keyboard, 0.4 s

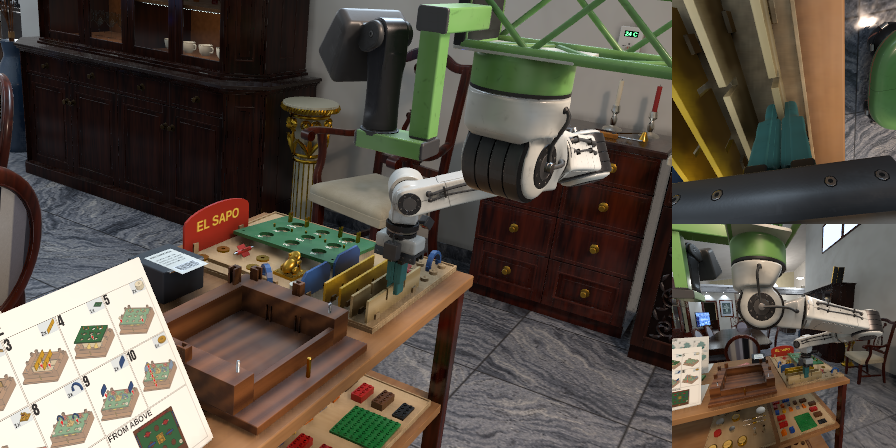R 180 670 1449, 0 100 0, 84 0 -54, 5. Base. Camera 720, 3 35 94, 100 -8 0

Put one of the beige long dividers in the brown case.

> a1 r27 x5
